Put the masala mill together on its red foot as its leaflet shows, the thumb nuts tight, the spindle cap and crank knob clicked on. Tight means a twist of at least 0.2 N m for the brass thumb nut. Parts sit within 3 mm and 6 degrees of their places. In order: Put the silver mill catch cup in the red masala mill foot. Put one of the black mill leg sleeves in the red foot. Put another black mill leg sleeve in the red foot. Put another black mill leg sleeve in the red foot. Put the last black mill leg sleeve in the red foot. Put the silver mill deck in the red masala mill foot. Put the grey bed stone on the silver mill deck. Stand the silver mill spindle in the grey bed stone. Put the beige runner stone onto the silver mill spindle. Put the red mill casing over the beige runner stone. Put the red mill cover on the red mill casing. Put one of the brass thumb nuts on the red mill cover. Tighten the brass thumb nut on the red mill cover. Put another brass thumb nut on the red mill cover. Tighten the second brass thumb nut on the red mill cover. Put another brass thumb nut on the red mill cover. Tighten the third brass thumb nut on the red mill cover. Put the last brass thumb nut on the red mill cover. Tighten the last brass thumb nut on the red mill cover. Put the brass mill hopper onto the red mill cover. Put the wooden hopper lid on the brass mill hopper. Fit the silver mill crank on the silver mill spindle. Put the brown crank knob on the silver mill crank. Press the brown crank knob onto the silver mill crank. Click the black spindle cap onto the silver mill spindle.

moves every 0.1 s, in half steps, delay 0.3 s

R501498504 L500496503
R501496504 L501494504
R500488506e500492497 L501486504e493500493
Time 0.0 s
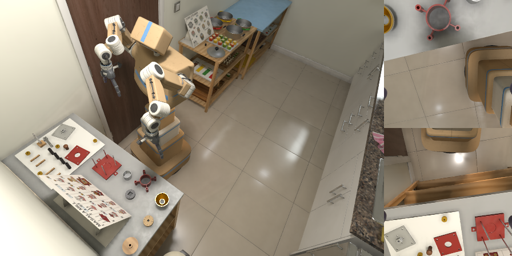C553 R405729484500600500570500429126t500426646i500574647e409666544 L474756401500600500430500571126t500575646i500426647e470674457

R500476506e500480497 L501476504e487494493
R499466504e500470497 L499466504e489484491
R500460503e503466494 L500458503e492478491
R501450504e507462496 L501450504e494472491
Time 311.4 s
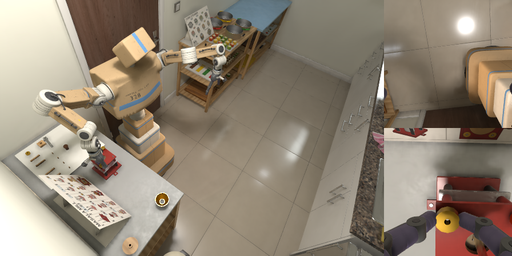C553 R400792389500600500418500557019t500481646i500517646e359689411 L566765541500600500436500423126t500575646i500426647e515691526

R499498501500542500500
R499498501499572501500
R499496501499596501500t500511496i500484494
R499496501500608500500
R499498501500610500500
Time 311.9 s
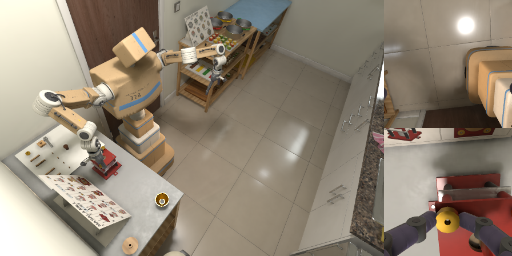C553 R400792389500600500427500569019t500481646i500517646e359690411 L566765541500600500436500423126t500575646i500426647e515691526

R497496503500610500500
R497496503500610500500
R499496501500608500500
R499496501500608500500e501504496
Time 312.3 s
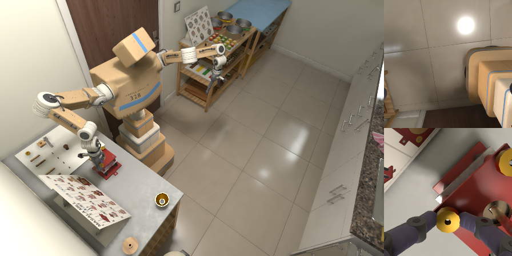C553 R400792389500600500496500600019t500482646i500517646e358692410 L566765541500600500436500423126t500575646i500426647e515691526

R497496503500608500500
R497496503500608500500
R499496504500610500500
R499496504500608500500
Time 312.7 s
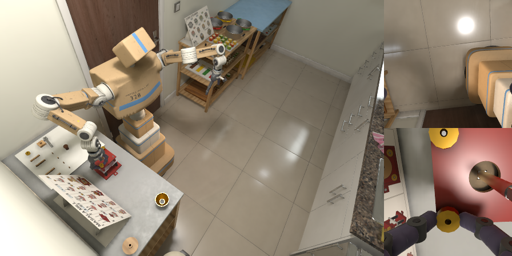C553 R400792389500600500571500570019t500482645i500518647e356694409 L566765541500600500436500423126t500575646i500426647e515691526

R499496504500608500500
R499494504500608500500
R500494503500608500500
R500496503500602500500
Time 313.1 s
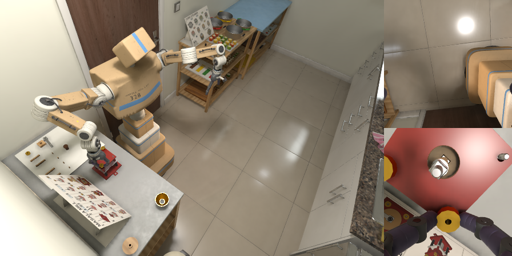C553 R400792389500600500600500495019t500482645i500518647e354696408 L566765541500600500436500423126t500575646i500426647e515691526

R499496504500564500500
R499494504500524500500
hold
hold
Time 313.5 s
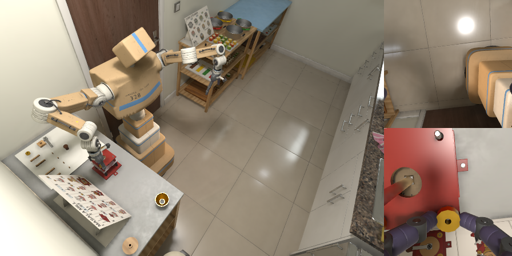C553 R400792389500600500566500425020t500482646i500518647e354698408 L566765541500600500436500423126t500575646i500426647e515691526

R497496503500494500500t500508497i500487495
R497496503500480500500t500503499i500496499
R499494504500442500500t500499500i500501500
R500494503500404500500t500497500i500503500e514484503
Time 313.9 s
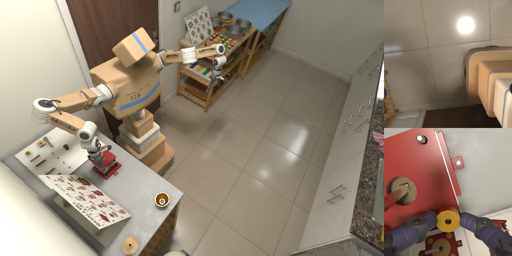C553 R400792389500600500558500419020t500482645i500518647e353699408 L566765541500600500436500423126t500575646i500426647e515691526

R500496503500388500500
R500498503500382500500
R500498503500384500500
R497496503500384500500
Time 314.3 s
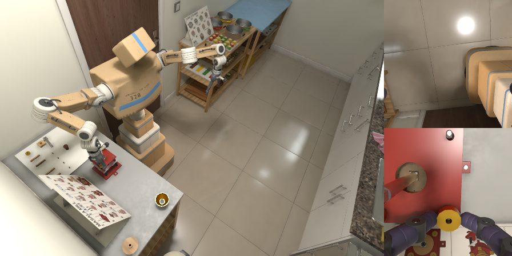C553 R400792389500600500586500449023t500480646i500520647e354697408 L566765541500600500436500423126t500575646i500426647e515691526

R499496504499384499500
R500496503499380499500
R500496503500382500500
R500496503499382501500
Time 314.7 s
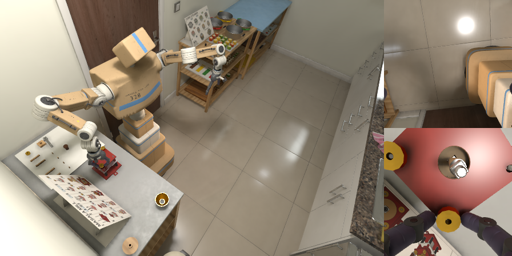C553 R400792389500600501594500534026t500479646i500521647e355695409 L566765541500600500436500423126t500575646i500426647e515691526

R499498501499384501500t500499501e514484503
R500498503500382500500
R499496504500382500500
R499496504500382500500
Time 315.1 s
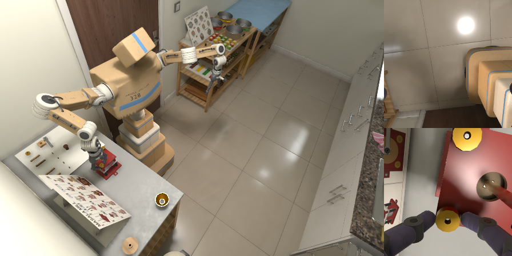C553 R400792389500600500532500595026t500479646i500521647e357693410 L566765541500600500436500423126t500575646i500426647e515691526

R499496501500382500500
R499496501500384500500
R499496504500384500500
R499496504499384499500e514486506
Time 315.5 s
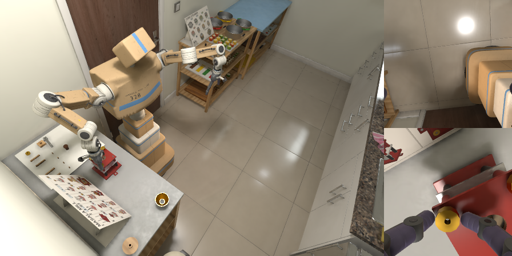C553 R400792389500600500446500584027t500478647i500521647e359690411 L566765541500600500436500423126t500575646i500426647e515691526

R500496503500384500500
R500496503500384500500
R500498503501384499500
R499498504501384499500
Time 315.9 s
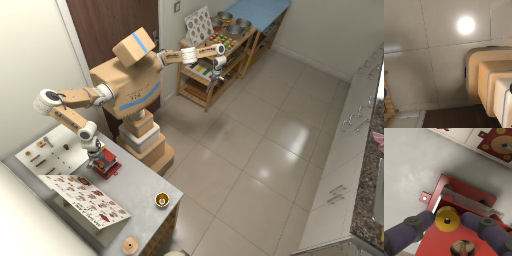C553 R399792389500600500401500511027t500478647i500521647e360688412 L566765541500600500436500423126t500575646i500426647e515691526

R499496501500382500500
R499496501499390499500
R500496503499432499500
R499496504500476500500
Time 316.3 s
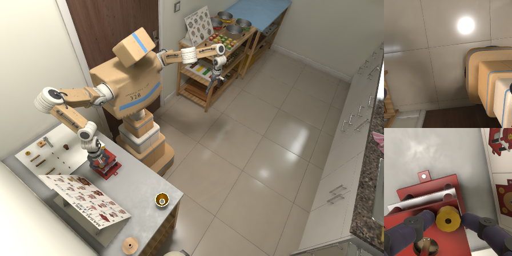C553 R400792390500600501428500430027t500478647i500521647e362686412 L566765541500600500436500423126t500575646i500426647e515691526

hold
hold
R500498503500506500500t500506500i500495500
R500498503500518500500
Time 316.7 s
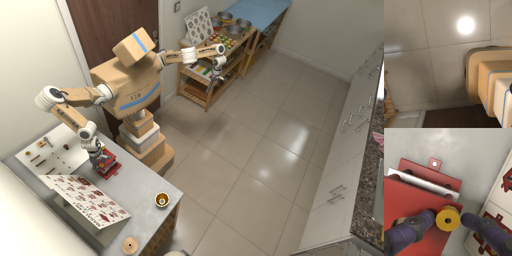C553 R400792390500600500473500404027t500478647i500521647e363685413 L566765541500600500436500423126t500575646i500426647e515691526

R499496501500558500500t500506500i500498500
R499496501500596500500t500504498i500495498
R499498501499614501500t500508496i500489495
R499498501499618501500t500511495i500484494e499506496
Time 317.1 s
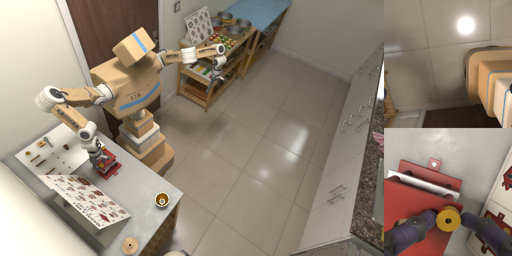C553 R400792390500600501467500405023t500481647i500520647e363685413 L566765541500600500436500423126t500575646i500426647e515691526

R500496503499618499500t500512495
R500496503500618500500
R499496501500616500500
R499496501499620501500
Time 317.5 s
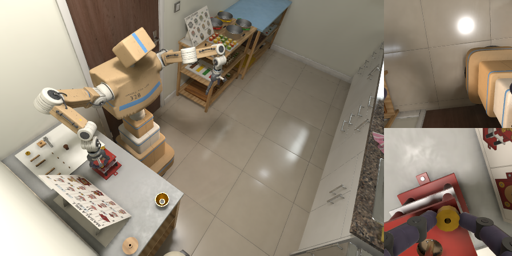C553 R400792389500600501410500457019t500482646i500517646e362687412 L566765541500600500436500423126t500575646i500426647e515691527

R499496501499616501500
R497496503500616500500
R497496503500618500500e499506496
R497496503500618500500
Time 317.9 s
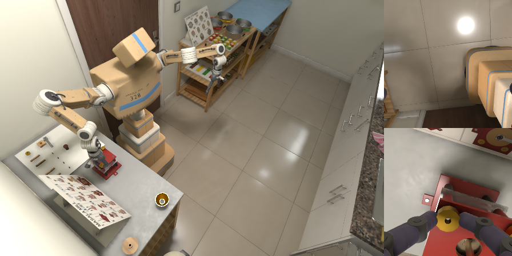C553 R400792389500600500410500544019t500482646i500518646e359689411 L566765541500600500436500423126t500575646i500426647e515691527

R497496503500618500500
R497496503500618500500
R497496503500616500500
R497496503500614500500
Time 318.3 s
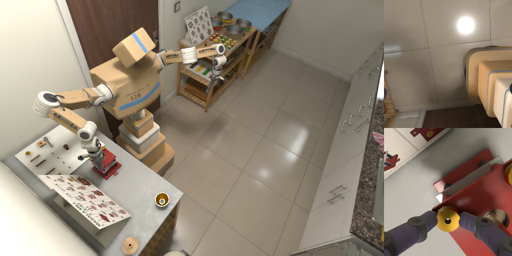C553 R400792389500600500477500597019t500482646i500517646e358691410 L566765541500600500436500423126t500575646i500426647e515691527

R499496504501614501500
R499496504501616501500
R499496504500616500500e501504496
R499496504500620500500
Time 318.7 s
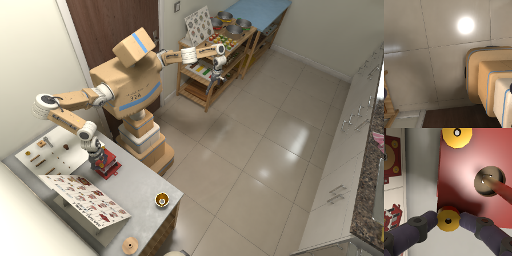C553 R400792389501600500561500579019t500482646i500518646e356694409 L566765541500600500436500423126t500575646i500426647e515691527

R499496504500618500500
R499496504500618500500
R499496504500620500500
R499496504500608500500
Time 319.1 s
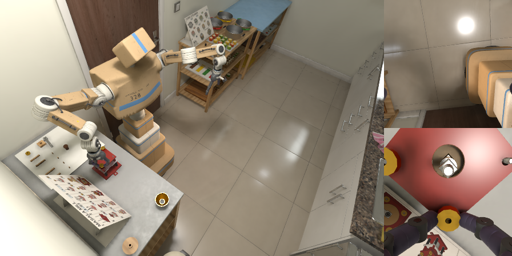C553 R400792389500600500600500502019t500482646i500518646e355696409 L566765541500600500436500423126t500575646i500426647e515691526

R500496503500568500500
hold
hold
hold
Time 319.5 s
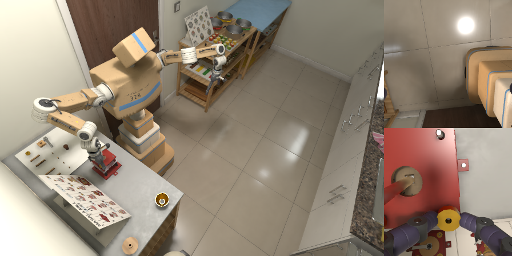C553 R399792389500600500567500426019t500482646i500518646e354698408 L566765541500600500436500423126t500575646i500426647e515691527

R500496503500494500500t500505498i500492497
R500496503500482500500t500501500i500500501
R499496504500444500500t500498500i500502500
R499496504500404500500t500498500i500503500
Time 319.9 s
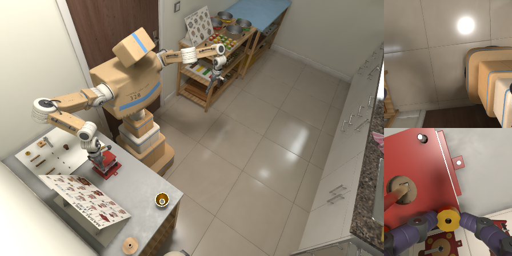C553 R399792389500600500558500419019t500482646i500518646e354699408 L566765541500600500436500423126t500575646i500426647e515691527

R500496503500384500500
R500498503500384500500
R499498504499384499500e513484504
R499496504499384499500t500499500
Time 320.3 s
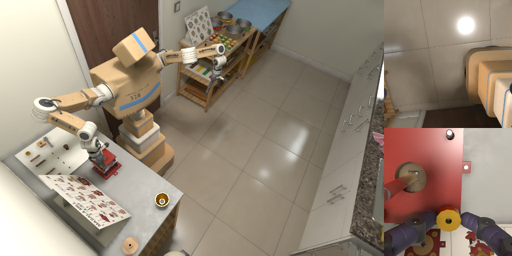C553 R400792389500600500587500450024t500480646i500521647e354698408 L566765541500600500436500423126t500575646i500426647e515691527

R500494503500380500500
R500496503500384500500
R499498501500382500500
R499496501499380499500
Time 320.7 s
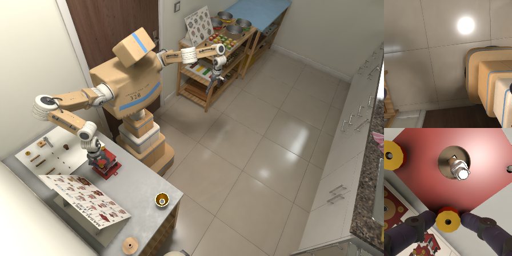C553 R400792389500600500594500535026t500479646i500521646e356695409 L566765541500600500436500423126t500575646i500426647e515691526

R499496504499382499500
R499496504499386501500
R500496503499384501500
R500496503500380500500
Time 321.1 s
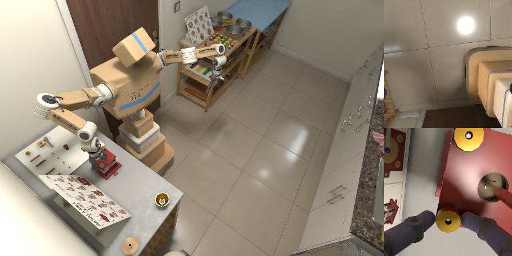C553 R400792389500600501531499595026t500478646i500521646e357693410 L566765541500600500436500423126t500575646i500426647e515691526

R499498504500380500500
R499498501500384500500e513486504
R499496501500382500500
R500496503500384500500
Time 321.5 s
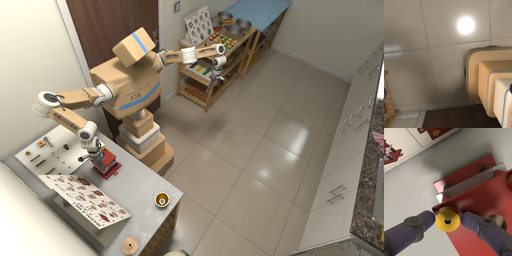C553 R400792389500600500446500584026t500478646i500521646e358691410 L566765541500600500436500423126t500575646i500426647e515691526

R499496504500382500500
R499496504500384500500
R500496503500384497500
R500498503501384499500
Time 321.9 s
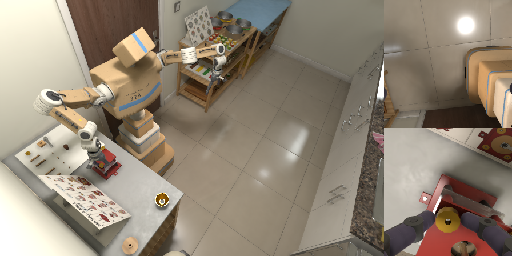C553 R400792389500600500401499511026t500478646i500521646e361688411 L566765541500600500436500423126t500575646i500426647e515691527

R500498503500382500500
R499496501500392500500e517486503
R497496503500432500500
R499496504499476499500
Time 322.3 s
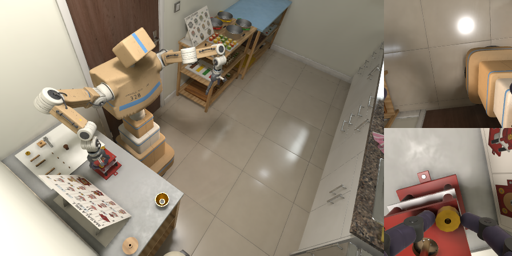C553 R400792389500600501429500430026t500478646i500521646e362686412 L566765541500600500436500423126t500575646i500426647e515691527

hold
hold
R499498501500506500500t500505500i500495500
R500498503500520500500
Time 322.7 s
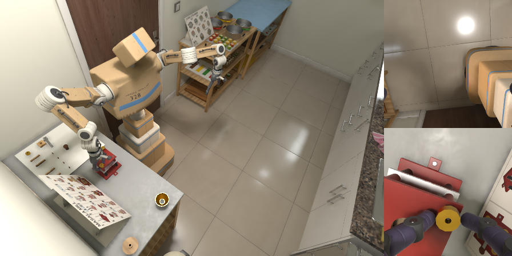C553 R400792389500600500473500404026t500478646i500521646e364685413 L566765541500600500436500423126t500575646i500426647e515691526

R500496503500558500500t500505500i500495500
R500496503500596500500t500503499i500496499
R500498503500614500500t500507497i500489496
R499498501500616500500t500511495i500484493
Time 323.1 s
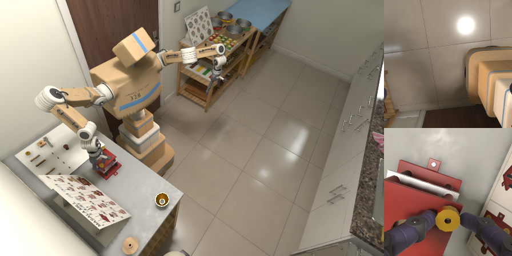C553 R399792389500600500467500406022t500481646i500519647e363685413 L566765541500600500436500423126t500575646i500426647e515691526

R499496501500618500500i500483493
R499496501500620500500t500512496
R499496501499618501500
R499496501499618501500e503504494
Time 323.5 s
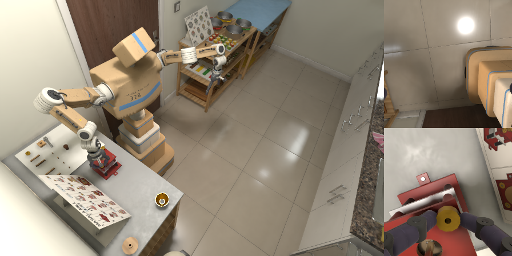C553 R400792389500600500410500457020t500481646i500518646e361687412 L566765541500600500436500423126t500575646i500426647e515691526

R499496501500618500500
R499496501500616500500
R497496503500618500500
R497496503500616500500
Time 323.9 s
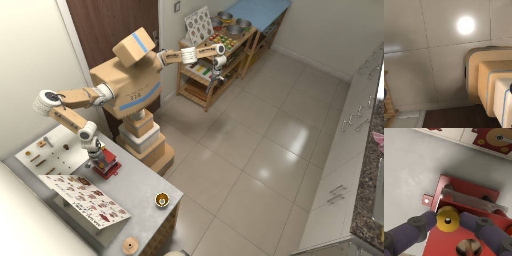C553 R400792389500600500410500544020t500482646i500518646e359689411 L566765541500600500436500423126t500575646i500426647e515691526

R497496503500618500500
R497496503501618501500
R497496503501618501500
R497498503500620500500e501506496
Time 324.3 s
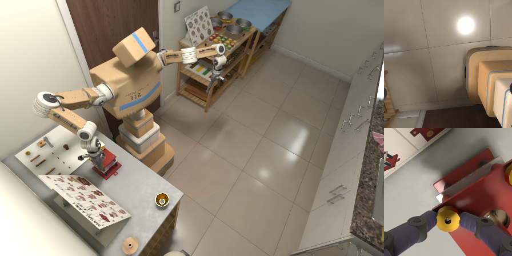C553 R400792389501600500477500597020t500482646i500518646e357692410 L566765541500600500436500423126t500575646i500426647e515691526

R499496504500620500500
R499496504500618500500
R499498504500618500500
R499496504500616500500
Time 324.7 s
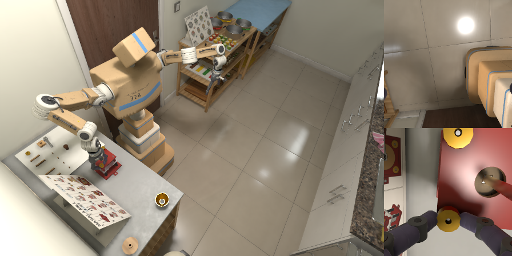C553 R400793389500600500561500579019t500482646i500518646e356694409 L566765541500600500436500423126t500575646i500426647e515691526

R499496504500616500500
R499496504500616500500
R499496504500616500500
R500496503500610500500
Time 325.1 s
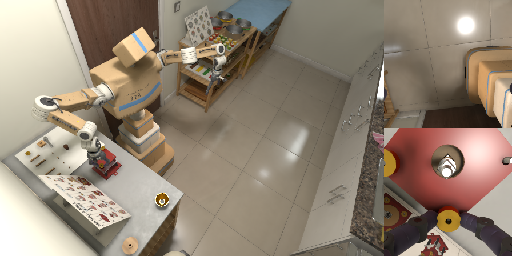C553 R400792389500600500600500501020t500482646i500518646e355696408 L566765541500600500436500423126t500575646i500426647e515691526

R500496503500570500500
hold
hold
hold
